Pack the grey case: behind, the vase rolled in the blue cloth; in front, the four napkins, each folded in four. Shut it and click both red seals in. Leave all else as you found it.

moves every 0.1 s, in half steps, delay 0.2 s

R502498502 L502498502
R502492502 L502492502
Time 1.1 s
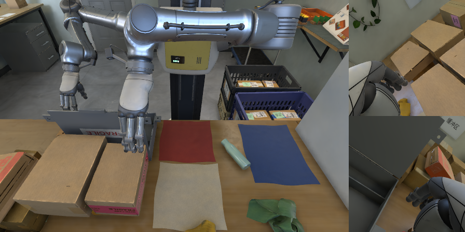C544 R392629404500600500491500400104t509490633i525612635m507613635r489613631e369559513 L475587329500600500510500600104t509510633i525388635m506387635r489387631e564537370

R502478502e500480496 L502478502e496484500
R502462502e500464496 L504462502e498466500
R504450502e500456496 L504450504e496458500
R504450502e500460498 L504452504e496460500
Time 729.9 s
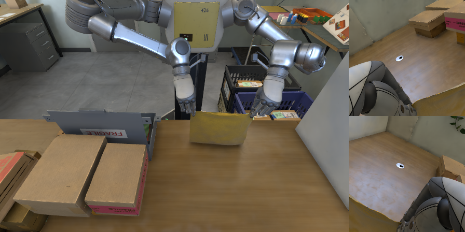C544 R517617376520598500499500400000t517543636i518557636m507549568r489547560e423540418 L574615371479598505518499598000t518454635i518443636m507452568r489454560e653596443

R496518480t503524491 L498518480t502482493
R496518480t503524491 L498518482t502482493
R498518482t503524491 L496518482t502482494
R496520482t503524491e510512494 L496518482t502482494
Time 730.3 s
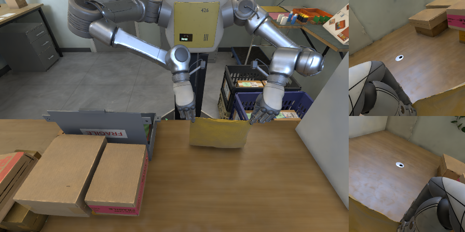C544 R517621371520598500499500400000t517543636i518557636m507549568r489547560e424543417 L573619366479598505518499598000t518455635i518444636m507452568r489454560e651598442

R496520482t503524491 L498518482t502482493
R496518482t503524491 L498518482t502482493
R496518482t503524491 L496518482t502482493
R498518482t503524491 L496518482t502482493
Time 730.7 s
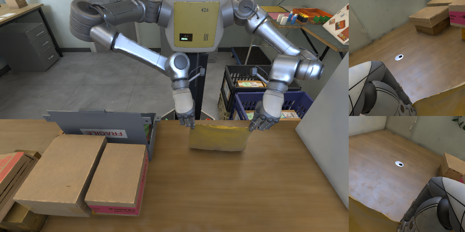C544 R517626367520598500499500400000t517543636i518557636m507549568r489547560e425546416 L573624362479598505518499598000t518454635i518443636m507452568r489454560e649600441

R498518482t503524491 L498520482t502482493
R498518482t503524491 L498518482t502482493e482516492
R496518482t503524491 L496518482t502482493
R496520482t503524491 L496518484t502482493
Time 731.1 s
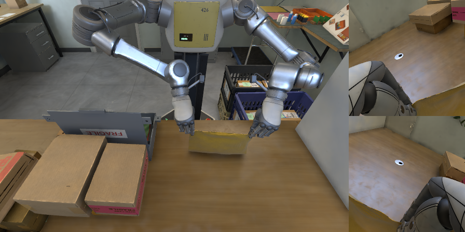C544 R516630363520598500499500400000t517543636i518557636m507549568r489547560e426549415 L573628357479598505518499598000t518455635i518444636m507452568r489454560e646602440

R496518484t503524491 L498516484t502482494
R498514488t503524491 L498514486t502482494
R498508492t503524491 L498510492t502482493
R498506494t503524491 L498506496t502482493
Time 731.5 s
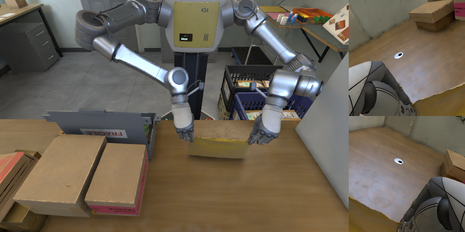C544 R516635358521598500499500400000t517543636i518557636m507549568r489547560e427552414 L572632353479598504518499598000t518454635i518443636m507452568r489454560e644603439

Rt503524491 Lt502483493
Rt503524491 Lt502482493
Rt503524491 Lt502482493
Rt503524491 L500498502t502482494
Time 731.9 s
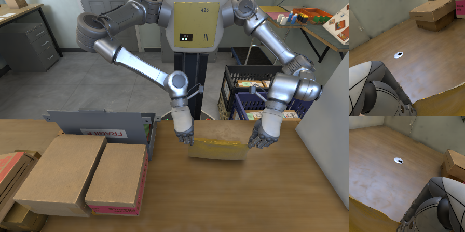C544 R516636357521598500499500400000t517543636i518557636m507549568r489547560e428553414 L572634352479598504518500598000t518455635i518444636m507452568r489454560e643604438

Rt503524491 Lt502482494
Rt503524491 Lt502482493
Rt503524491 Lt502482493
R500500500t503524491 L498500500t502482493
R500504496t503524491 L500504496t502482493
R502510494t503524491 L502508492t502482493
R504514492t503524491 L502512490t502482493
R504514494498500500500t503524491e514510492 L502514492t502482493
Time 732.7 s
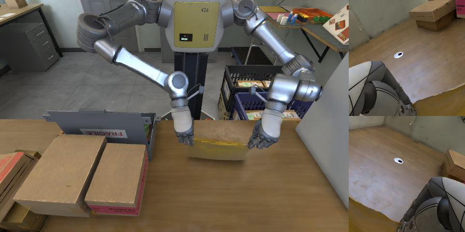C544 R516637356521598500499500400000t517543636i518557636m507549568r489547560e428555414 L572635351479598504518500598000t518455635i518444636m507452568r489454560e643604438

R502510502496502500500t503524491 L502512500496500500500t502482493
R500506514494502500500t503524491 L500508514494500500500t502482494
R500506528492502500500t503524491 L500506526492498500500t502482494
R500504534490502500500t503524491 L502504534492498500500t502482493
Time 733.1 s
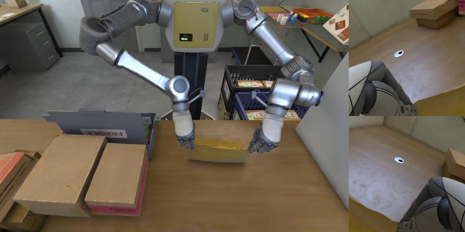C544 R517640355520598498499499400000t517543636i518557636m507549568r489547560e429557413 L573638350479598503518501598000t518455635i518444636m507452568r489454560e643606440

R502506536490502500500t503524491 L502504536494498502500t502482493
R502508532492502500500t503524491 L502506534494498502500t502482493e510520528
R502510530492502500500t503524491 L502510530494498500500t502482493
R500512526492502500500t503524491 L500514528494500500500t502482493
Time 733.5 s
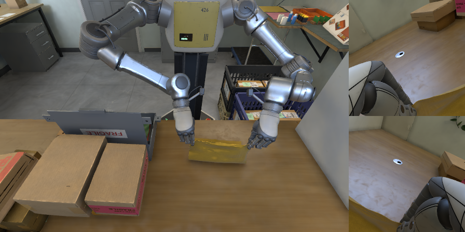C544 R517641362520598491497492400000t517543636i518557636m507549568r489547560e427562414 L573639356478598497516506598000t518455635i518444636m507452568r489454560e647608446

R500514526492502498500t503524491e500520502 L500514526494500502500t502482493
R500516526492502498500t503524491e500520502 L502514526494498502500t502482493
R502516526494500500500t503524491e502524502 L500516526494498502500t502482493
R502518524494500500500t503524491 L500518526494500500500t502482493
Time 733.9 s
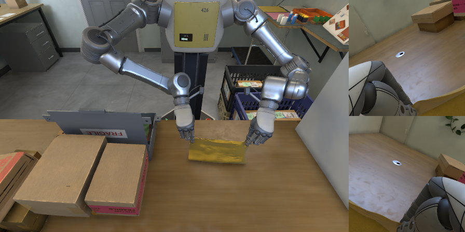C544 R518644367520597485496485401000t517543636i518557636m507549568r489547560e427566415 L574643361477597493515511598000t518455635i518444636m507452568r489454560e650612453

R500518522492502500500t503524491 L500518524494500500500t502482494
R500518522492502500500t503524491 L500518524494498502500t502482494
R500518524492502500500t503524491 L500520524494498502500t502482493
R500518524492502500500t503524491 L500518524494500500500t502482493
